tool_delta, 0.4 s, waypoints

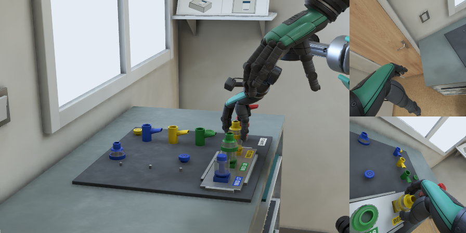R 166 474 1461, 0 100 1, -50 0 86, 46, tips 14 16 124, 24 77 125, 7 77 125, -10 41 58, -22 41 52. L 184 216 926, 1 100 0, 99 -1 11, 96, tips 15 12 123, 21 -106 124, 4 -106 125, -13 -107 122, -28 -104 102. Base. Camera 553, 0 28 96, 100 2 0

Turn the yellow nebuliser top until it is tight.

R501500500500500494510t501495500i500505500m500505500r500500504l501499506 L500499500500499501500 B500500500
